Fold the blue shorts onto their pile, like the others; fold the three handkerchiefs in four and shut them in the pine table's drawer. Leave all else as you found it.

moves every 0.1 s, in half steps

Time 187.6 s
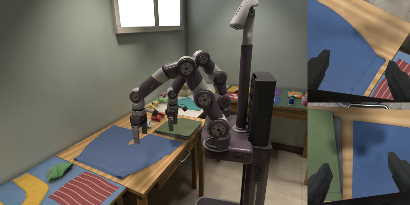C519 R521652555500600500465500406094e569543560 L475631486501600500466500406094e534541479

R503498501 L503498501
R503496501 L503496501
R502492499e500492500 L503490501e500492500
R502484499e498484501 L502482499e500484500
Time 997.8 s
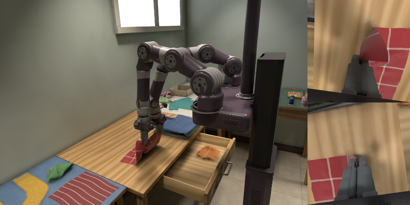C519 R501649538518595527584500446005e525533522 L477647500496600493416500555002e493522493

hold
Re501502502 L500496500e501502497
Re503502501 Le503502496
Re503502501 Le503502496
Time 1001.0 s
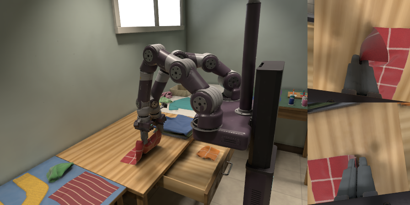C519 R501649538518595527584500446005e530537522 L477647500496600493416500555002e500525487

hold
hold
hold
hold
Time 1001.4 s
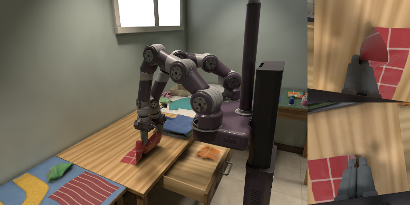C519 R501649538518595527584500446005e531537522 L477647500496600493416500555002e500525487

R499502503 L496502500
R494506505498500501500 L490508503
R487512509497500504500 L483512506
R480514510497500504500 L476516510
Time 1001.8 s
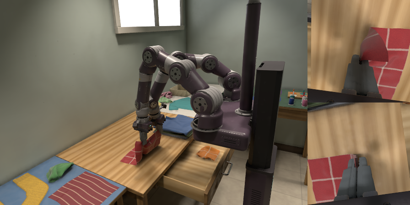C519 R499651539517595526584500446005e530539523 L475649501496600493416500554002e499528488

R477514512 L472518512499500503500
R476516514496500502500 L472518512
R474516515497500504500 L472516512499498503500
R470514517 L470516513
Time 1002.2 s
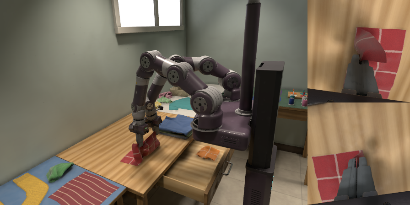C519 R493654542516596524584500446005e527544526 L469653503495600493416500554002e495533489

R469512518500500504500 L467516514
R470514520498500505500 L467516514502500504500
R470514520 L468516516
R469514518499500503500 L470516515
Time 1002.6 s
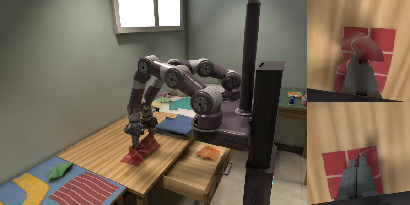C519 R486657545514596523584501446005e525550528 L462657507495600494416499554002e492539490

R473516518499500503500 L470518513499500503500
R475516517498500505500 L471518514500500504500
R475518517 L473518513
R475520517501498506500 L475520513502500504500
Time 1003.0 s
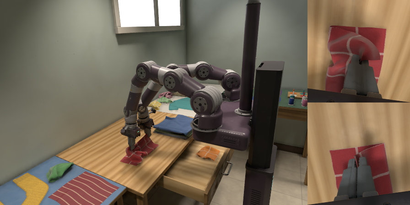C519 R480661549512597522584502446005e523557531 L456662510494600494416498554002e490545492

R477522516501498506500 L477520512503500505500
R481522516500500504500 L479520511
R483520515500500504500 L479520511500500504500
R484520513500500504500 L480520510
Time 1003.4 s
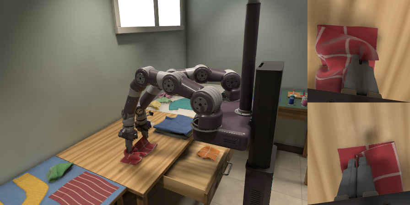C519 R475666552509597522584505446005e522564533 L451666513492600495416496554002e488552492

R486520512 L482518509
R486518512500500504500 L482518509502500504500
R487518511 L484518508
R490518512 L486518507
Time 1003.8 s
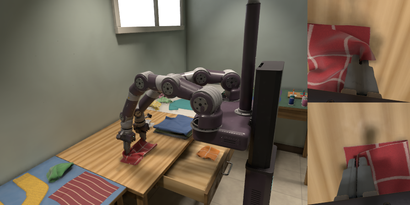C519 R471671554507597521584506446005e521571534 L447671515491599496416494554002e487558493

R492516511 L487516506499500503500
R494514510499500503500 L489512505
R496510506 L493508504
R500506504501500502500 L496506502
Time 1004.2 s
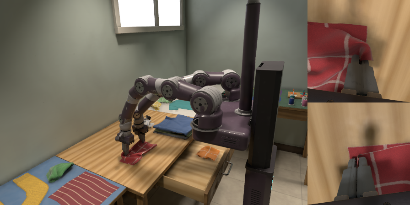C519 R469674555506598521584506446005e522577535 L445674517490599496416494554002e486562493

R502502504 L497502499
hold
hold
hold
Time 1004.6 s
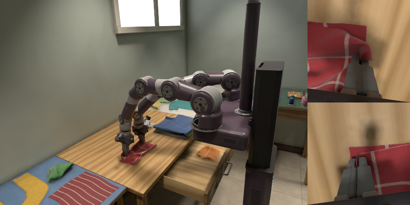C519 R469675556506598521584507446005e522578535 L444674517490599496416493554002e486563493

hold
hold
hold
hold
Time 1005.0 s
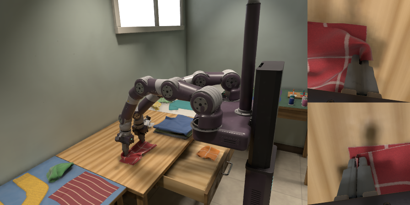C519 R469675556505598521584507446005e522578535 L444674517490599496416493554002e486563493

hold
hold
hold
hold
hold
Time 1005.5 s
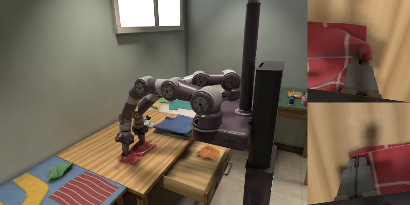C519 R469675556505598521584507446005e522578535 L444674517490599496416493554002e486563493

hold
hold
hold
hold
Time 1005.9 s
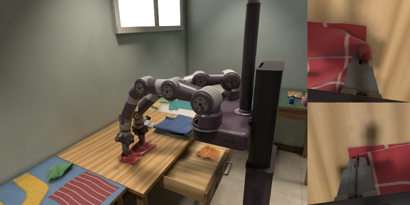C519 R469675556505598521584507446005e522578535 L444674517490599496416493554002e486563493

hold
hold
hold
hold
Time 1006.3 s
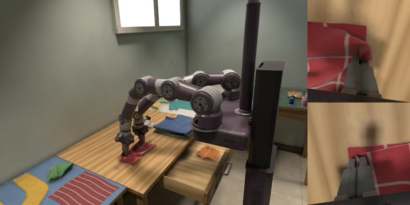C519 R469675556505598521584507446005e522578535 L444674517490599496416493554002e486563493

hold
hold
hold
hold
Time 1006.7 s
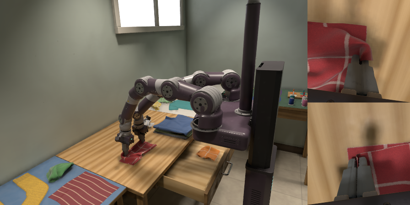C519 R469675555506598521584507446005e522578535 L444674517490599496416493554002e486563493

hold
R502500504500500504510 L498500501500500504511
R498500505501500506520 L496500502504500507522
R495500507502500508500 L494498505504500507500
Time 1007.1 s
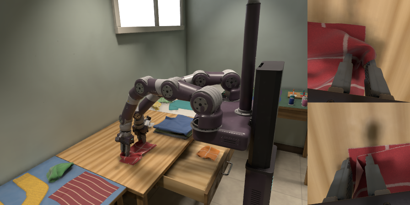C519 R468675556503598522584509446025e522577535 L444675517488599498416491554024e486563493

R493498508503500510504 L490496507504500507505
R490496512503500510500 L487496509504500509500
R487494513505500511503 L482496509507500510503
R487492513505500511500 L482494509507500510500
